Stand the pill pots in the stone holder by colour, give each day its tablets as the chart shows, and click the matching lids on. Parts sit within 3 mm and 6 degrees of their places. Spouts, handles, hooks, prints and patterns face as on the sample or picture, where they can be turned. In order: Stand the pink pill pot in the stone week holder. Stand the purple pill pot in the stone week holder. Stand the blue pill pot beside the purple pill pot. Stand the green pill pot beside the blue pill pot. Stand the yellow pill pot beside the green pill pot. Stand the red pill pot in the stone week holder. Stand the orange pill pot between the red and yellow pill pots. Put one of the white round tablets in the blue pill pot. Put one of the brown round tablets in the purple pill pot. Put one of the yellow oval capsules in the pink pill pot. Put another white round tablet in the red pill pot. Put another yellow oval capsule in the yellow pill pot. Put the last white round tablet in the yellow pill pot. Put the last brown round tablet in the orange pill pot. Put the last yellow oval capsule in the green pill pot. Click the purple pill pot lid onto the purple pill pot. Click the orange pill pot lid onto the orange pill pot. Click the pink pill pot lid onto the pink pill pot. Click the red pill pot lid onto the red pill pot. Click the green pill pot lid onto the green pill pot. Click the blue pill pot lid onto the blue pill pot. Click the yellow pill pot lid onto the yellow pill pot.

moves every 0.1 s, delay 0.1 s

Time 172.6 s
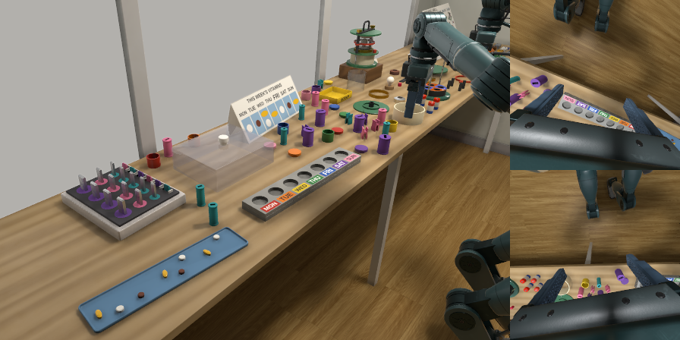C530 R672598571500600500451500413110e733556612 L606606518499600499451499413110e617564444

hold
R500497500 L500497500
R500490500e500491500 L500490500e500491500
R500482500e500482500 L500482500e500482500
R500476500e500477500 L500476500e500477500
R500476500e500478500 L500476500e500478501
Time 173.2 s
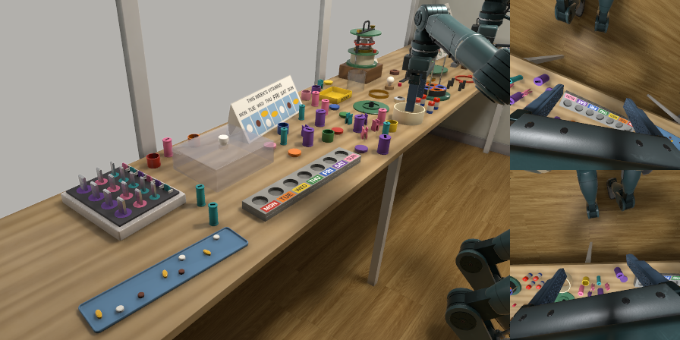C530 R672592571500600500451500413110e733552612 L606601518499600500451499413110e617560445

R500479500e500479500 L500479500e500479500
R500485500e500481501 L500485500e499481499
hold
hold
L500501500
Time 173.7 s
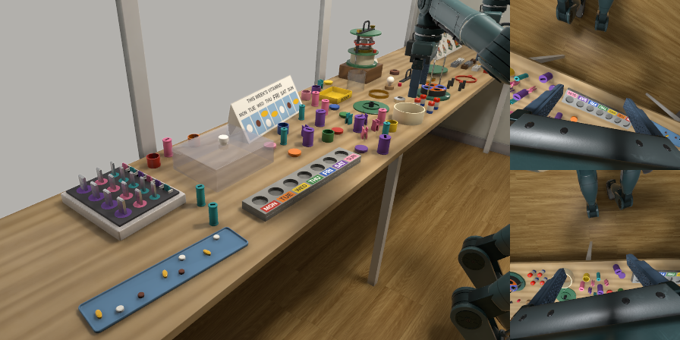C530 R672585571500600500451500413110e733542612 L606593518499600499451499413110e617550444

hold
hold
B501500501
B506499504
B516497510
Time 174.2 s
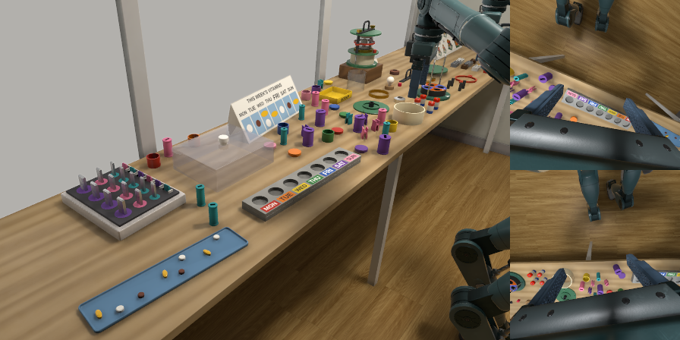C530 R671585571500600500451500413110e733543612 L605593518499600500451499413110e617551444

B528495517
B539494523
B548493528
B555492533
B561492537
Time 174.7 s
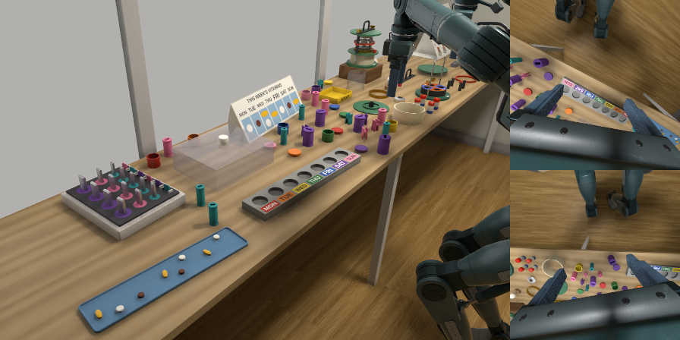C530 R651585579500600500458500409110e712543623 L589593520499600500458499409110e608551448

B565491540
B567491541
B566491540
B564491539
B560492537
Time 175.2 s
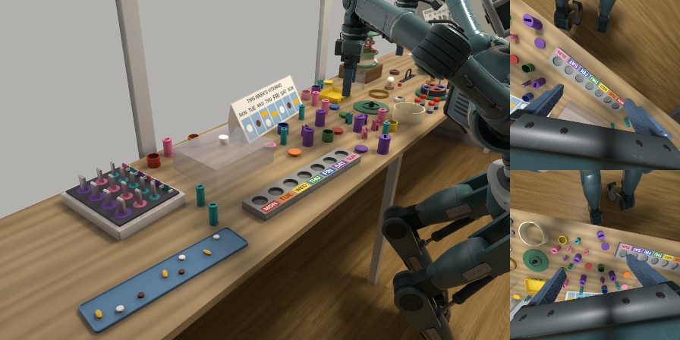C530 R610585588500600500472500404110e666543641 L558593521499600499472499404110e588551452

B554493533
B547493528
B538494523
B528495518
B517497511
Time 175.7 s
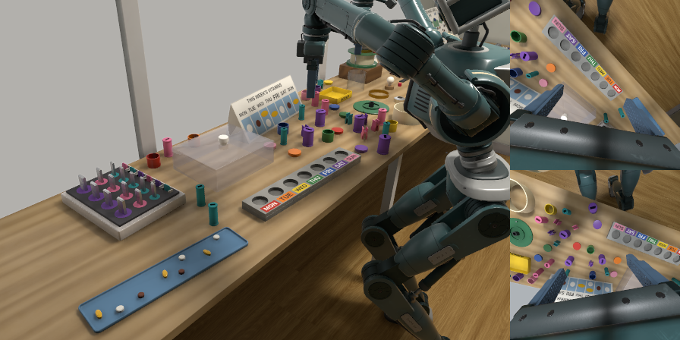C530 R580585591501600500483500401110e627543650 L535593519500600499483499401110e572551453

hold
hold
B500500500
R499500501
R493501503499501500500
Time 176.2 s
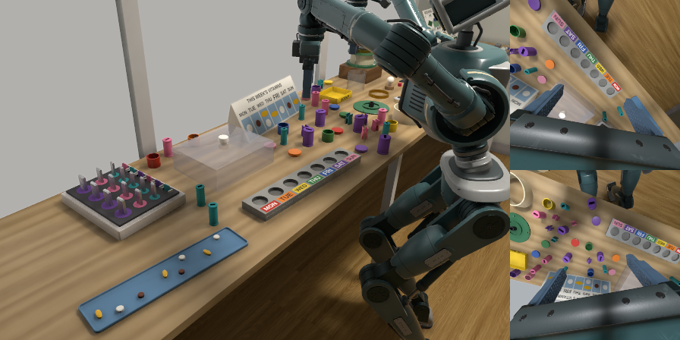C530 R577584591500600500484500401110e621543651 L534593518499600499484499401110e569551453

R487502508497503501500
R479503514494504503500e494517513
R470506522493506503500e491525517
R463510531492509503500e492530519
R460516541492513504500e495535521
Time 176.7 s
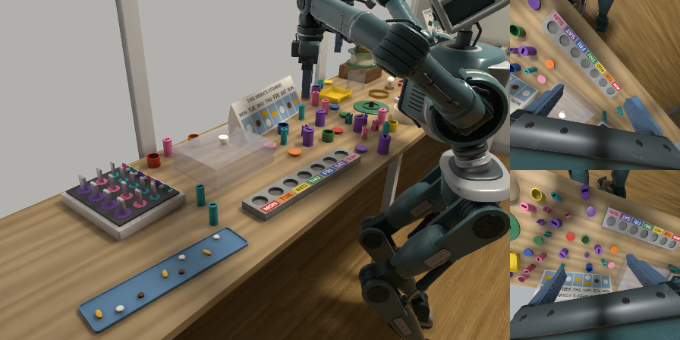C530 R566587599497600491477491403110e618549656 L533593518500600499484499401110e569551453

R460523552493516504500e499539522
R462532564494518502500e502541521
R468540573496520501500e507542520
R478548582499522499500e513541519
R491553586502523497500e517538516
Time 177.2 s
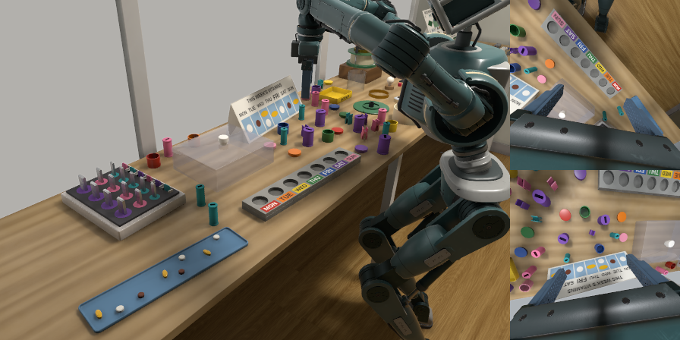C530 R546603631489598482448479417110e618570667 L533593518500600499484499401110e569551453

R504555586504523495500e519533513
R516554583505522494500e522530511
R524549575506519494500e523523508
R529541564507516493500e521519506
R529532552506513493500
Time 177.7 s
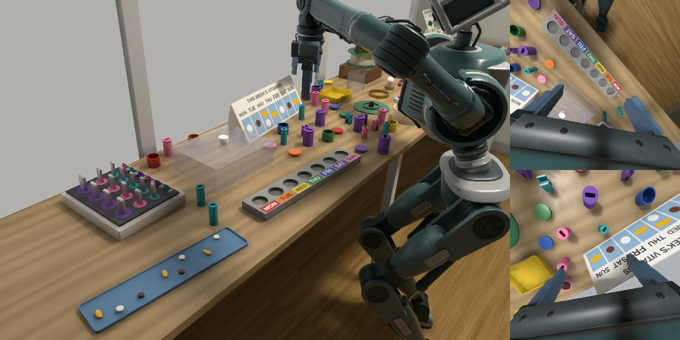C530 R551630674494600493419491442110e628587673 L533593518500600499484499401110e569551453

R524523538505510495500
R515513522504506497500
R506505509
R502501502
hold
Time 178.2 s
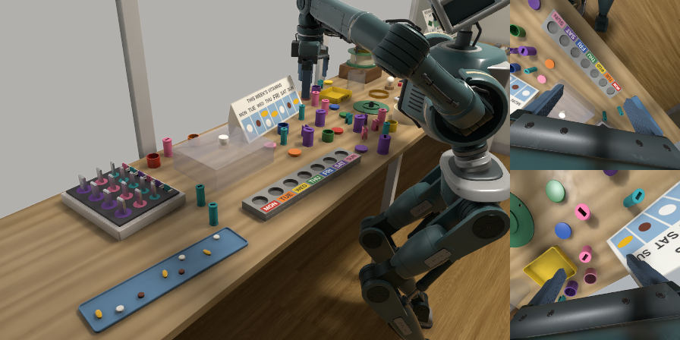C530 R560639688500600500412500453110e634591675 L533593518500600499484499401110e569551453

hold
R498504510500500500460
R496509522500500500460
R495514534500500500460
R493517541500500500460
R494523541500500500464
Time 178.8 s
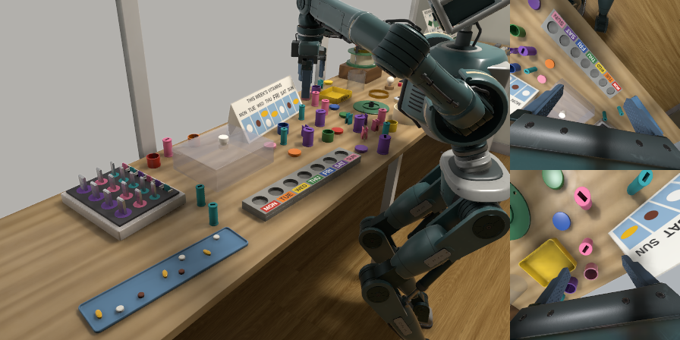C530 R559642697500600500412500453090e630591674 L533593518500600499484499401110e569551453

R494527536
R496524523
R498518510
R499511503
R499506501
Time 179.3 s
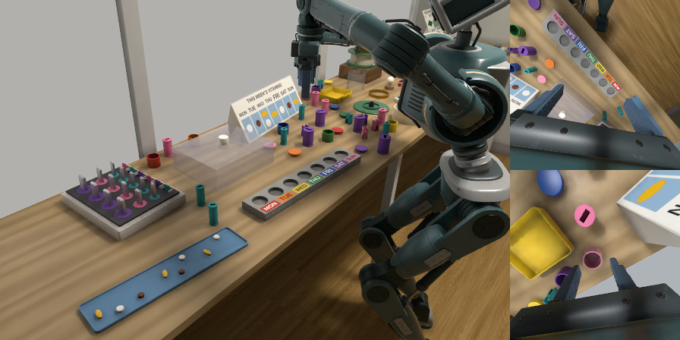C530 R556654712500600500412500453054e619595672 L533593518500600499484499401110e569551453

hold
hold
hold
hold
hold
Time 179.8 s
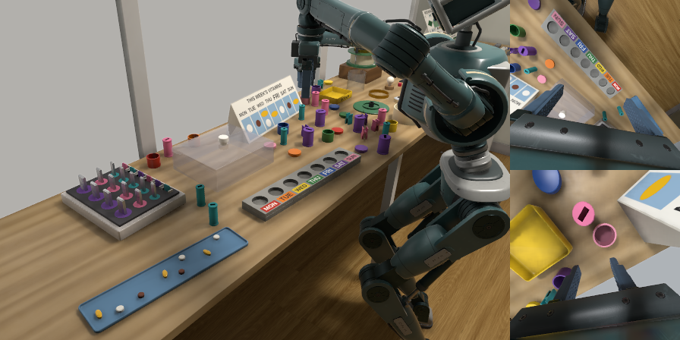C530 R556656712500600500412500453054e619595671 L533593518500600499484499401110e569551453

R501507495
R501514491
R501520492
R500521494
R500517497
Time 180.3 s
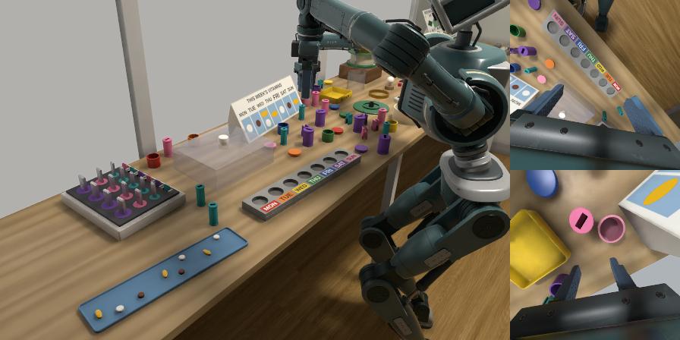C530 R556661709500600500412500453054e621597672 L533593518500600499484499401110e569551453

R500511499
R500505500
hold
hold
R500488500
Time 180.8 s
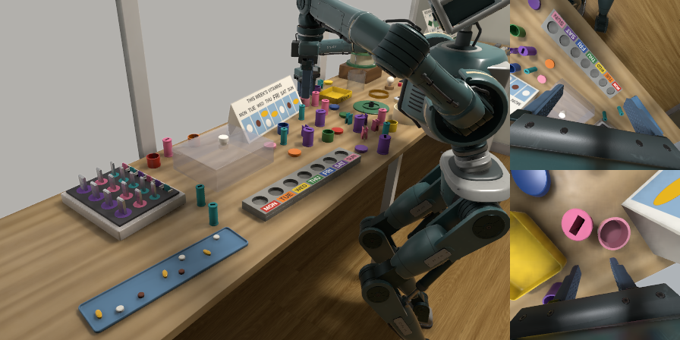C530 R556666709500600500412500453054e621598672 L533593518500600499484499401110e569551453

R500478500500503500500
R500478500499509500500
R501485499498515499500
R500489498498518499500
R499490497498518500500
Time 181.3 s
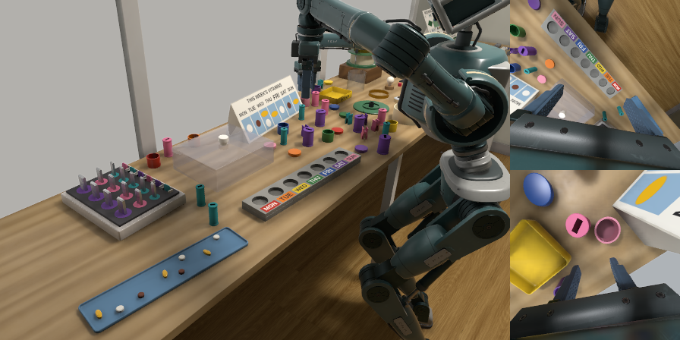C530 R556658708500600499407500464054e621596672 L533593518500600499484499401110e569551453

R499490497498518500500
R500490496498518500500
R499491494498518500500
R499493493498518500500
R499494492498518500500
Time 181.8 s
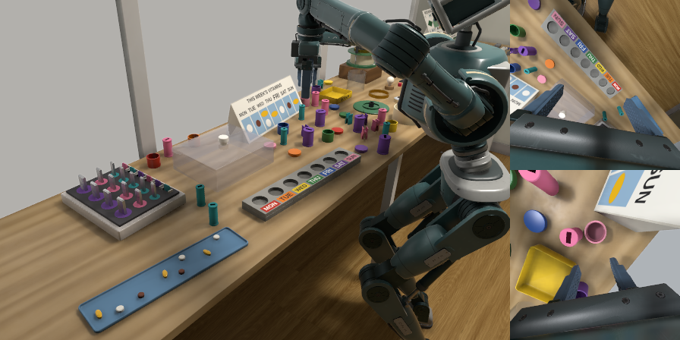C530 R556653706500600495400499497054e622595672 L533593518500600499484499401110e569551453

R499495492498518500500
R498497490498518500500
R498498490498518500500
R498499490498518501500
R498500489498518501500
